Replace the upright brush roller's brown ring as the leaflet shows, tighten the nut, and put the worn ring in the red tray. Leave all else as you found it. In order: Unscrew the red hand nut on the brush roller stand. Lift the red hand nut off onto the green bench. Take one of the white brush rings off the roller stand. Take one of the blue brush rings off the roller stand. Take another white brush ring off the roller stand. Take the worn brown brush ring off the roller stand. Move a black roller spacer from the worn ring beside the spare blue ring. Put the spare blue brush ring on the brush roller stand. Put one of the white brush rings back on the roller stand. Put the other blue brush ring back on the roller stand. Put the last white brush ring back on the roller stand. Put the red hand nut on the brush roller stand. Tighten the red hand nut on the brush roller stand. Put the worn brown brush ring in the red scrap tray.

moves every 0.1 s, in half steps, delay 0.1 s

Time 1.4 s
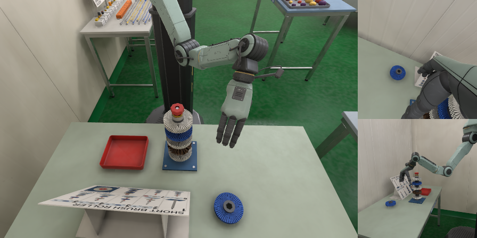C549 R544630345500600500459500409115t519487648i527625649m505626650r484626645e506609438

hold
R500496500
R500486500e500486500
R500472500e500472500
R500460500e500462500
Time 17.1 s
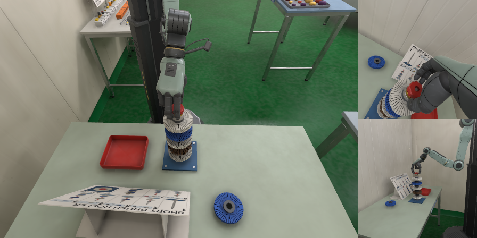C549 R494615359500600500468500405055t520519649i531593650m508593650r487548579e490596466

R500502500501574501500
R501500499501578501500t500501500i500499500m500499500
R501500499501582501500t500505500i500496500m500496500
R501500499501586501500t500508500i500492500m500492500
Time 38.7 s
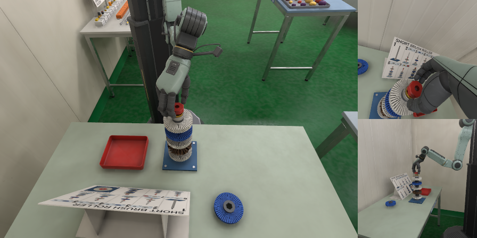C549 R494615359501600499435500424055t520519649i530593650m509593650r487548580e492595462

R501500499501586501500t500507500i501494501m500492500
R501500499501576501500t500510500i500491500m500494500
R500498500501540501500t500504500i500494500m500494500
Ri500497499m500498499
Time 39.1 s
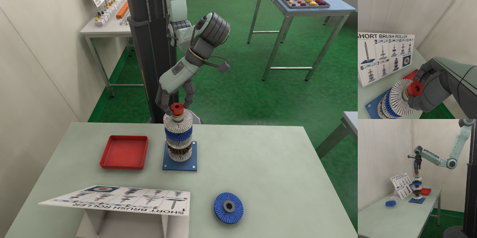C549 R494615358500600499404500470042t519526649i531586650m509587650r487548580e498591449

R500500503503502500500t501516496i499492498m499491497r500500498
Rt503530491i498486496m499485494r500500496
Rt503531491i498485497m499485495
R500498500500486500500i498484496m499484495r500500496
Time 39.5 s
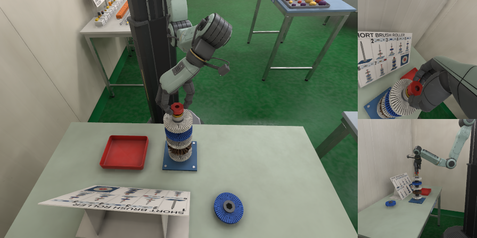C549 R494615359500600500404500472038t520528648i531584650m508585649r487548577e499591447

R499498501500450500500t502527492i498485496r500500497
R499498501500422500500t501525493i499487497m500486496r500500497
R499498501499416499500t501523494i499488497m500488496r500501497
R499498501499418499500t500521495i499489498m500489497r500501497
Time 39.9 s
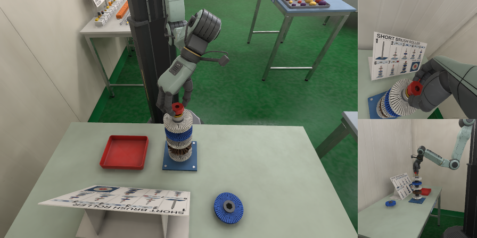C549 R494615359500600501424500436038t520527648i531584650m508585650r487548573e495593455

R500500500499422499500t500520495i498490498r500501497
R500500500499426499500t500518496i498491498m500490497r500501497
R500498500500428500500t500517496i499492498m500491497
R500500500500430500500t500516496r500502498
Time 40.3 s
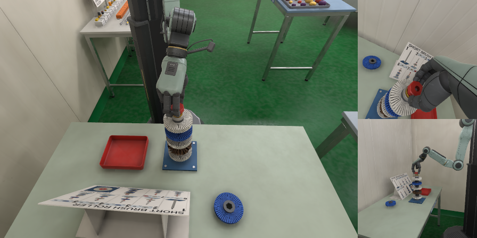C549 R494615359500600500472500404038t520527649i530584650m508585650r487550569e490596465

R500500500499432499500
R499498501499432499500t500518496
R500498500500430497500t500520495i499491498m500490497
R500500500501428499500t500522495i499490498m500489497
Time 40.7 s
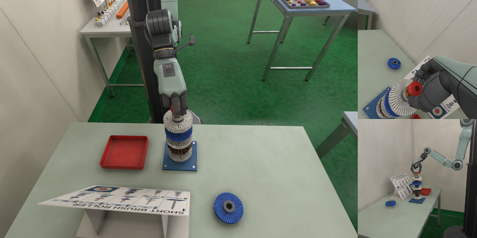C549 R494615359499600500525500403038t520527648i531584650m508585650r487552567e487596464

R500498500500426500500
R500498500500422500500
R500500500501418499500t500518496i499492498m499491497
R500500500503414500500t500508499i499497500m500496499
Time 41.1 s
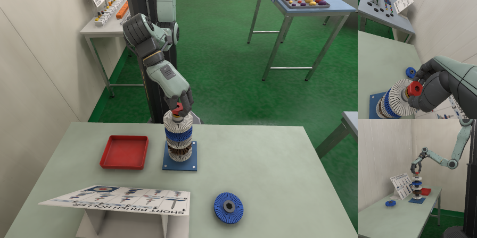C549 R494615359499600499575500434038t519527648i531583650m509585650r487552567e483593454

R500498500503410500500t501500500i500501500m501500500
R500498500501436499500t500499500m500501500
R500500500501474499500i500501500m500501500
R500500500501524501500t499500500i500501500m500501500
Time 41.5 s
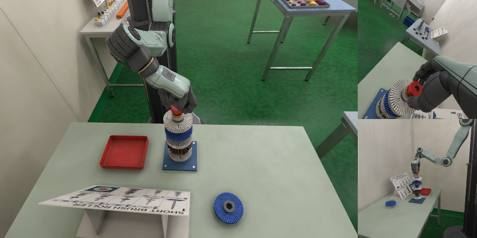C549 R494615359501600499598499481042t521524649i531585650m509586650r487552567e479588439

R501500501501568501500t499499500i500502500m500502500
R500500503500586500500t499495500i500507500m500506500r500499502
R501500501500588500500t500494500i500507500m500506500r500499506
R501500501500584500500t500496500r500499506
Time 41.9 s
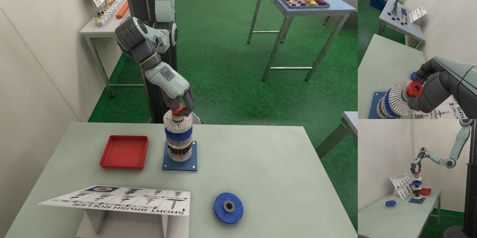C549 R494615359500600500578500437050t519521649i531590650m509590650r487551569e482592449

R500500500500578500500t500499500r500499507
R500500500499576501500r500499506
R500500500499574501500r500498505
R501500501499570501500
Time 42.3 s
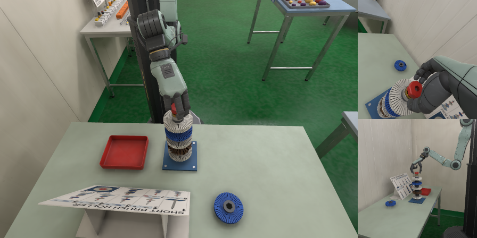C549 R494614359500600501529501404055t519519649i531593650m509593650r487549578e486595461

R501500501499568501500
R500500500499570501500
R501500499499570501500
R501500499500572500500
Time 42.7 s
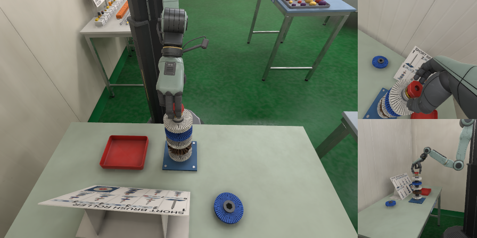C549 R494614359501600500476500403055t519519649i531593650m509593650r487548579e489596466

R501500499501574501500
R500500500501576501500
R501500499500580503500t500503500i500497500m500497500
R501500499501586501500t500507500i500493500m500494500
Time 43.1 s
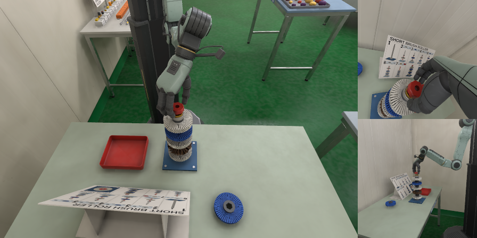C549 R494615359501600500427500432055t519519649i531593650m509593650r487548579e493595460

R500498500501582501500t500510500i500494500
R500498500501550501500t500505500i500495500m500494500
Rt500499500i499499500m500499500
Rt501510498i499495499m499494498r500500499
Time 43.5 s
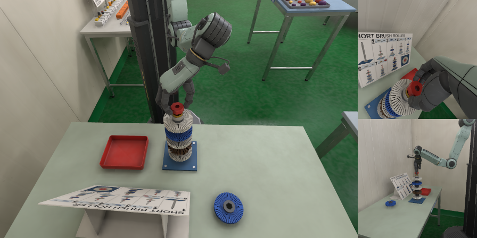C549 R494615359500600499404500472042t519526649i531586650m509587650r487548579e498591448

Rt502523494i499489497m499489496r500500497
Rt503533490i498485496m499484494r500500496
Rt502530491i498486497m499486495r500500496
R499498499500476500500i498485496m500485495r500500497
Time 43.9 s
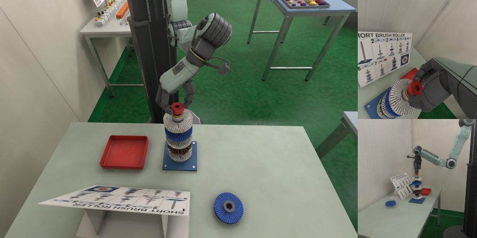C549 R494615359500600500404500472038t520528648i531585649m508585649r487548576e499591447

R497498500500438500500t502528492i499485497r500500497
R499498501500418500500t502526493i499487497m500486496r500501497
R500498500500418500500t502525493i499488497m499487496r500501497
R500498500499420499500t501523495i498489498m499488497r500501497
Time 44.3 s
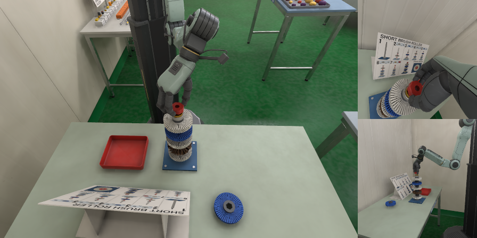C549 R494615359500600501427500432038t519528648i531584650m508585650r487549572e495594456

R500500500499424499500t501521495i498490498m500489497r500501497
R500498500499426499500t501520495m500490497
R500498500499428499500t501519495i499491498m500491497r500502498
R500500500499430499500t501518496
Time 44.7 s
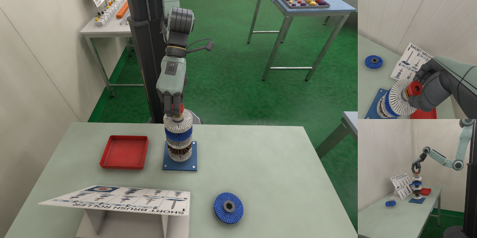C549 R494614359500600501477501403038t519527649i530584650m508585650r487550568e490596465

R500500500499432499500t500517496i500492498
R500500500500432500500t501519496i499491498
R500500500500430500500
R500500500501428499500
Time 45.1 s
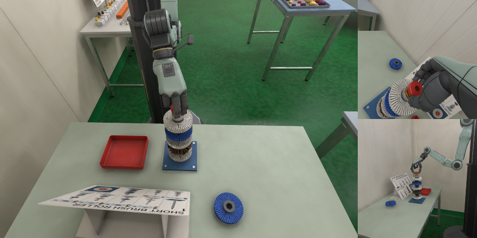C549 R494614359499600500529500404038t519527649i531584650m508585650r487552567e487596464

R500500500501424499500
R500500500500420500500
R501500499500418500500t500514497i500494499m500493498
R501500499501414499500t500504500i500498500m500498500
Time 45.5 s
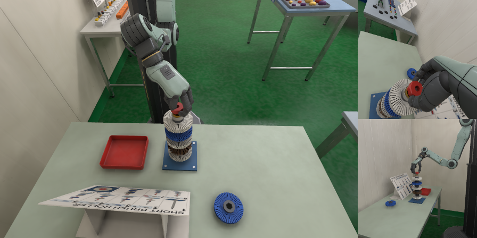C549 R494614359499600499578500438038t519527649i531584650m508585650r487552567e483593453

R501498499501414499500t500499500i500501500m500501500
R501498499503446500500
R500500500503488500500i500501500m500501500
R501500501501538501500t499500500i500501500m500502500
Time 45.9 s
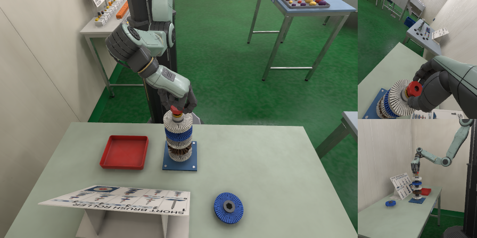C549 R494614358500600500598500482042t520524649i531585650m508586650r487552567e479587438

R501500501500576500500t499498500i500504500m500504500
R501500504500588500500t500493500i500508500m500507500r500498504
R500500503499586501500t500494500i500506500m500505500r500497507
R501500499499582501500t501497500r500497508
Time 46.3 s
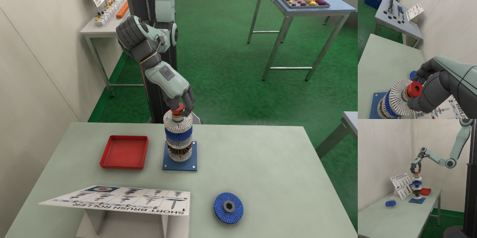C549 R494614359500600501575500434053t519520649i531592650m508592650r487550570e482592449

R501502499499578501500r500499507
R500502500499576501500r500500505
R500500503499574501500
R501498501499570501500r500500502
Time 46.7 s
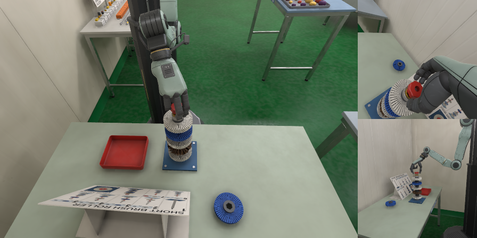C549 R494614359500600501525501403055t520519649i531593650m508593650r487548578e486595462

R500498500499570501500
R500500500499570501500
R501500499499570501500
R501500499500572500500
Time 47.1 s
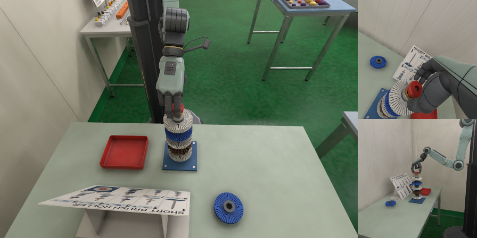C549 R494614359500600500472500404055t520519649i531593650m508593650r487548580e489596466

R500500500501576501500
R500500500500578503500t500501500
R501500499500582503500t500504500i500496500m500496500
R501498499501588501500t500508500i500493500m500493500
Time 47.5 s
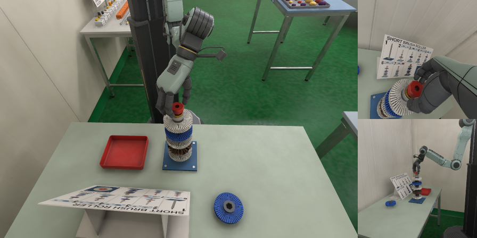C549 R494615359500600499424500435055t520519649i531593650m508593650r487548580e494594459

R501498499501572501500t500510500m500495500
R500498500501536501500t500505500i500495500m500495500
Rt500499500i500499500m500499500
R499498501t501512497i499495499m500494498r500500498
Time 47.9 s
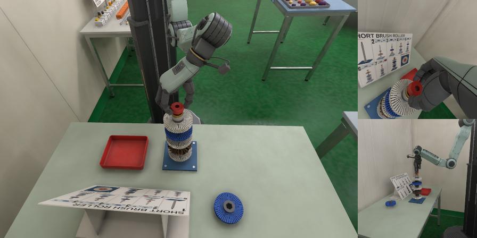C549 R494614359500600500404500472042t519526649i531586650m508587650r487548580e499591447

Rt502526493i498489497m500488496r500500496
R500500500500482500500t503533490i498485497m500485495
R499500499500446500500t502530491r500500496
R497498500500422500500r500500497
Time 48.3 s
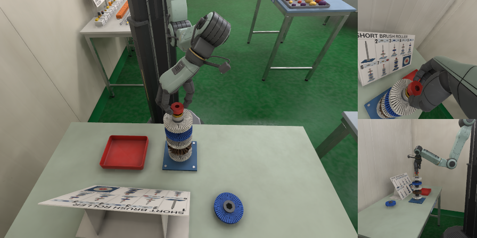C549 R494614359500600500408500461038t520528648i530584650m508585649r487548576e498591449

R499498501499418499500t502528492i499487497r500500497
R499500499499418499500t502525493i499488497m500488496r500501497
R499500499500422500500t501522495i499489498m500489497r500501497
R500500500499426499500t501520495i499491498m500491497r500501497
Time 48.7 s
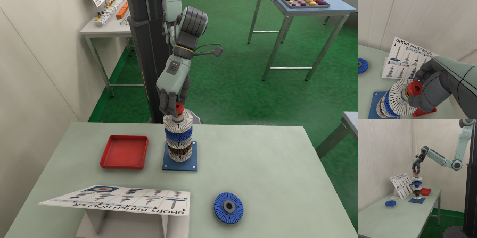C549 R494614359500600501448500414038t520527649i531584650m508585649r487549572e492595461

R500500500499428499500t501519495i499492498r500501497
R500500500499430499500t501518496m500492498
R500500500500432500500r500501498
R501500499500432500500t501520495m500491497r500502499
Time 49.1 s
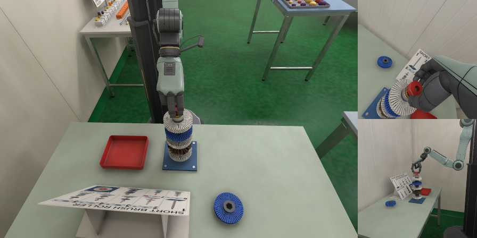C549 R494614359500600500501500400038t520527648i531584650m508585650r487550568e489596466

R501500499501430499500i499491498
R500500500501428499500
R501500499500426500500t502521495m500490497
R501500499500422500500
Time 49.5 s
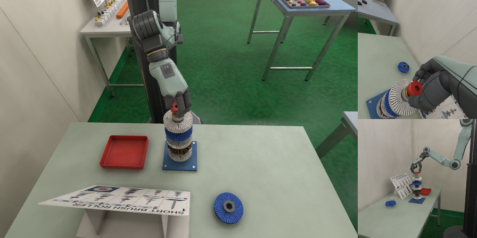C549 R494614359499600500553500415038t519527648i531584650m508585649r487552568e486595460

R500500500501418499500t501517496i499493499m500492498
R501500499501412499500t500507499i499497499m500497499
R501500499503412500500t500499500i500501500m499500500
R500498500503440500500m500501500
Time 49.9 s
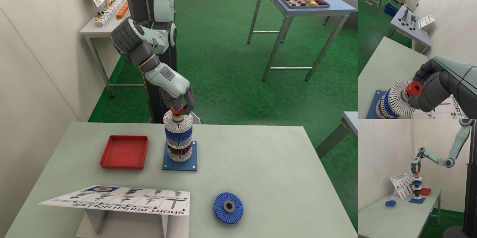C549 R494614359500600499593500464040t520526649i531584650m508585650r487552568e481590445

Ri500501500m500501500
R501500501501528501500t499500500i500501500m500501500
R501500501500572500500t499498500i500502500m500503500
R501500501500588500500t499494500i500506500m500506500r500499503
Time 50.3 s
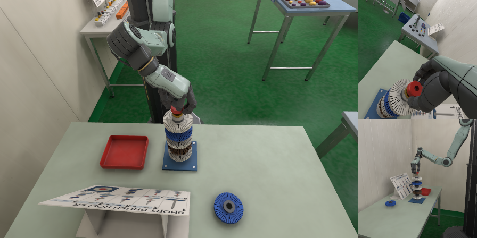C549 R494614358500600500594500465043t520524649i531586650m508587650r487552568e480588440

R501500501500588500500t500493500i500506500r500498506
R501500501499584501500t500496500r500499506
R500500500499578501500m500502500r500499506
R500500500499576501500t500501500m500501500r500499506
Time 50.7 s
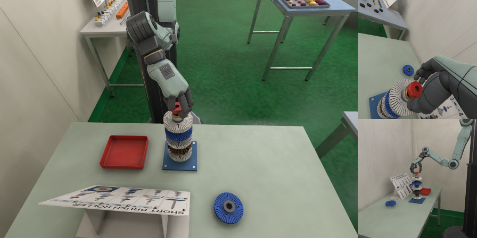C549 R494614359500600501553501416055t519518649i531593650m508592650r487550574e484594456

R500500500499574501500r500498505
R501500501499570501500
R500500500499568501500
R500500500499570501500
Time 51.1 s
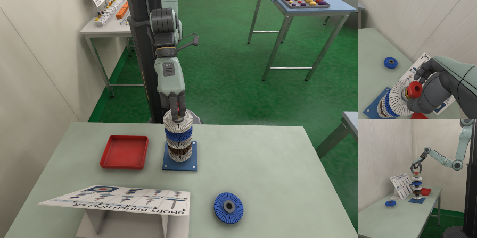C549 R494614359500600501501501400055t519519649i531593650m508593650r487548579e488596464

R500500500499572501500
R500500500499572501500
R501498499500574503500
R501500499501578501500
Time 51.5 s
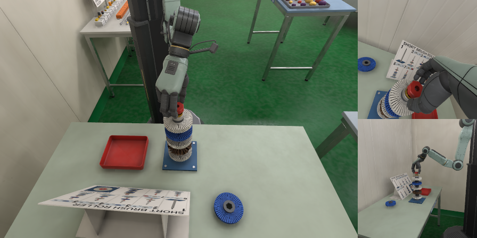C549 R494614359501600500449500414055t519519649i531593650m508593650r487548579e491595464

R501500499501582501500t500503500i499497500m500497500
R500500500501586501500t500507500i499494500m500494500
R500498500501578501500t500510500i500491500m500491500
R500496500501544501500t500504500i500496500m500495500
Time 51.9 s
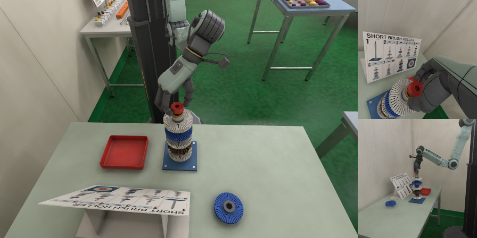C549 R494614359501600500408500461046t519524649i530588650m508589650r487548579e497593452

Rt500499500i500496500m500495500
Rt501509498i499496499m500495498r500500499
R500500500500500500500t502524494i499490498m500489496r500500497
R501500501t503535489i498485496m499485494r500500496
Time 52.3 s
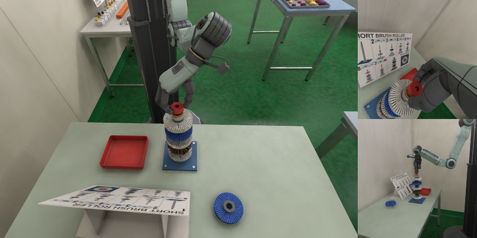C549 R494614359500600500404500472040t519526649i531584650m508585650r487548579e499591447

Rt503532491i499486497r500500496
R500498500500490500500t503530492r500500497
R500498500500454500500t502528493m500486496r500500497
R499500501500424500500t502525493i498488497m501488496r500500497
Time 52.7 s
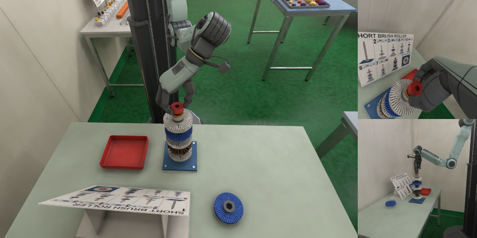C549 R494614359500600500407500464037t519528648i531584650m507585649r487548574e498591448

R499500501500416500500t502522495i498490498m501489497r500501497
R500500500500418500500t502520495i498491498m500490497r500501497
R500500500499422499500t501518496i499491498m500491497r500501497
R500500500499426499500t501517496i499492498r500501498
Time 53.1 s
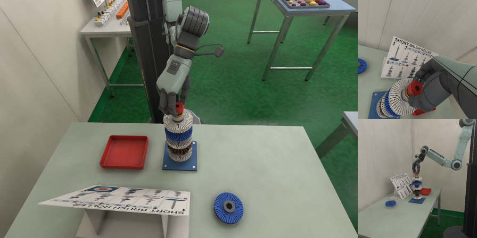C549 R494614359500600501446500416038t520527649i530584650m508585650r487549570e493595460

R500500500499430499500r500501498
R500500500499432499500r500502499
R500498500499432499500
R500498500500432500500t501520495i499491498m500490497
